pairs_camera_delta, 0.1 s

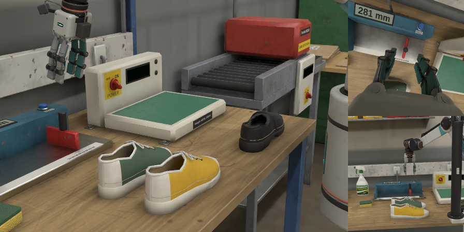R -279 -116 1254, -22 88 41, 50 -26 82, 60. Camera 1356, -1 -95 -30

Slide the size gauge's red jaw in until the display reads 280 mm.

done
